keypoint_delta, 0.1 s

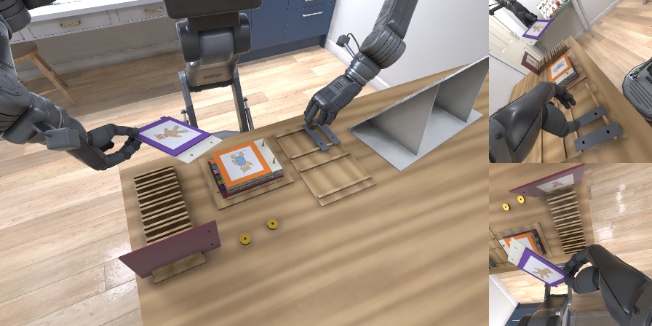R -218 361 351, 47 38 79, -18 92 -34, 0, tips 15 40 124, 25 54 125, 7 54 125, -10 43 56, -22 42 50. L 203 486 527, -2 100 -1, 90 3 43, 30, tips 15 -24 125, 24 -69 125, 6 -69 125, -10 -40 66, -21 -39 59. Base. Camera 556, 0 79 62, 100 0 0

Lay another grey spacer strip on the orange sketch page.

R498509502505491501504492503t502523490i496489495m499490495r500500500l500500500 L505516502496500497502500504t500499500i500500500m500500500r500500500l500500500 B500500500
